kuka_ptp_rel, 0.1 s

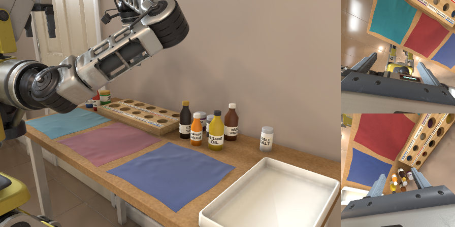R joints 140 52 -103 109 -62 101 -63, 375 -222 299, 19 -2 -98, 86 49 15, 70. L joints 132 31 -72 102 139 -115 89, 260 102 375, 0 0 -100, 0 -100 0, 110. Torso joints 331. Base. Camera -367 -769 426, 82 47 -33, 50 -87 0

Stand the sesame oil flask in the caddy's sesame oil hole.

R: PTP_REL {A1 0.20, A2 0.51, A3 -0.27, A4 0.52, A5 -0.75, A6 -0.54, A7 3.44}
